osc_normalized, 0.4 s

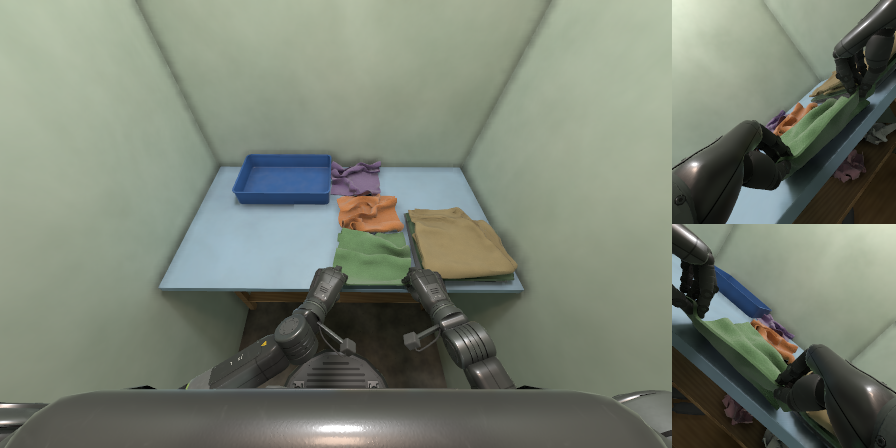R 327 -206 56, 47 10 -88, 86 18 48, 0, tips 16 41 125, 22 52 126, 4 52 124, -12 47 122, -28 49 109. L 328 -13 57, 48 -22 -85, -78 35 -52, 0, tips 15 -47 121, 23 -55 126, 3 -55 125, -13 -49 122, -28 -50 109. Base. Head 0 52. Camera 64 -1 666, 62 0 -79, 0 -100 0

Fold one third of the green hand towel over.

[0.064, -0.002, 0.147, 0.018, -0.038, 0.023, 1.00, 0.000, 0.000, 0.000, 0.000, 0.000, 0.000, 0.000, 0.000, 0.000, 0.000, 0.000, 0.000, 0.000, 0.000, 0.000, 0.062, -0.005, 0.144, -0.018, -0.025, 0.014, 1.00, 0.000, 0.000, 0.000, 0.000, 0.000, 0.000, 0.000, 0.000, 0.000, 0.000, 0.000, 0.000, 0.000, 0.000, 0.000, 0.000, 0.000, 0.000, 0.000, 0.000]
